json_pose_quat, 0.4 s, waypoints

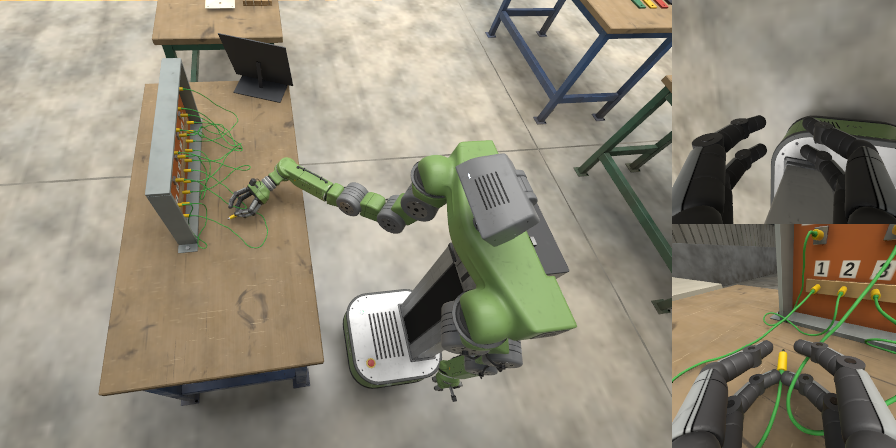R 687 -412 886, 81 50 -31, 52 -85 0, 22, tips 18 -19 146, 18 19 147, -18 3 140, -18 -12 144. L -146 274 412, -27 11 -96, 96 1 -27, 40, tips 18 28 147, 18 -28 147, -18 -28 147, -18 28 147. Base. Camera 503 358 2112, -14 -48 -87, -99 14 8
{"right": {"position": [0.687, -0.412, 0.886], "rotation": [0.160, -0.780, -0.219, -0.563], "gripper": 0.022, "thumb": [0.018, -0.019, 0.146], "index": [0.018, 0.019, 0.147], "middle": [-0.018, 0.003, 0.140], "ring": [-0.018, -0.012, 0.144]}, "left": {"position": [-0.146, 0.274, 0.412], "rotation": [0.138, -0.703, -0.696, 0.057], "gripper": 0.040, "thumb": [0.018, 0.028, 0.147], "index": [0.018, -0.028, 0.147], "middle": [-0.018, -0.028, 0.147], "ring": [-0.018, 0.028, 0.147]}, "base": [0.000, 0.000, 0.000]}

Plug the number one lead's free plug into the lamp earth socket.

{"right": {"position": [0.681, -0.410, 0.868], "rotation": [0.181, -0.770, -0.246, -0.560], "thumb": [0.018, -0.020, 0.146], "index": [0.018, 0.018, 0.147], "middle": [-0.018, -0.011, 0.132], "ring": [-0.018, 0.004, 0.137]}, "left": {"position": [-0.146, 0.274, 0.411], "index": [0.018, -0.028, 0.146], "middle": [-0.018, -0.028, 0.146], "ring": [-0.018, 0.028, 0.146]}}
